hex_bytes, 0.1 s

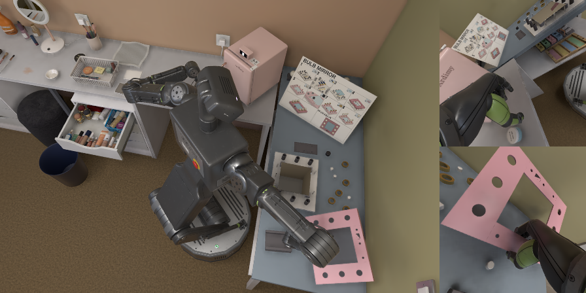R 412 1406 277, 13 99 -2, 98 -13 -15, 5, tips 14 33 122, 23 55 123, 4 52 120, -9 41 58, -21 40 53. L -29 1303 1019, 0 100 0, -99 0 10, 37, tips 15 -12 124, 15 -82 125, 6 -44 74, -9 -41 66, -21 -39 60. Base. Camera 1441, 0 87 49, 100 0 0

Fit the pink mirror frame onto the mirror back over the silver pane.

8147F67957F67FC832FFF80B7FF7EE8007F67F28008008007F48097F77F98147EE8008008008008008009EA800800800800800800800800800800800800800800800800800800
